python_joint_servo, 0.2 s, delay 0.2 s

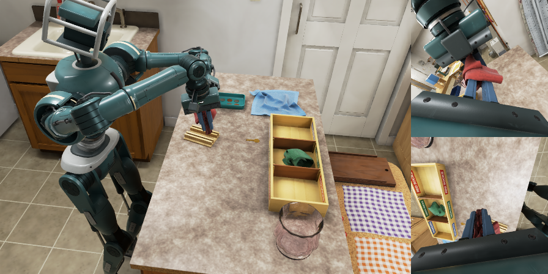R joints 126 29 -103 81 -66 89 119, 518 -124 228, 19 8 -98, -90 -37 -21, 12. L joints 86 30 -69 104 82 -34 134, 503 -85 249, 36 -90 -24, -60 -3 -80, 12. Torso joints 474. Base. Camera 775 -993 900, -23 75 -62, 95 30 1
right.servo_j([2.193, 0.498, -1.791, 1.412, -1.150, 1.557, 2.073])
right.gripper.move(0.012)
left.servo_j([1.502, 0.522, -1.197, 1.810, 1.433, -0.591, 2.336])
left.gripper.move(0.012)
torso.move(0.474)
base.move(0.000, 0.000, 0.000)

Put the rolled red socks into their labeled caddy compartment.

right.servo_j([2.194, 0.501, -1.795, 1.410, -1.154, 1.560, 2.074])
right.gripper.move(0.007)
left.servo_j([1.492, 0.656, -1.138, 1.916, 1.520, -0.625, 2.297])
left.gripper.move(0.013)
